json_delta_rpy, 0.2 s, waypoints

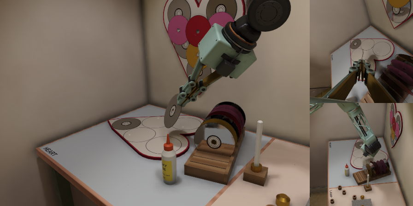R 762 115 174, -4 67 -74, 74 -48 -47, 0. Camera 192 -330 411, 67 67 -32, 69 -72 -6

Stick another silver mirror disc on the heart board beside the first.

{"arm": {"position": {"x": 18.9, "y": 49.9, "z": -11.3}, "rotation": {"roll": 1.5, "pitch": 8.0, "yaw": -15.5}}}
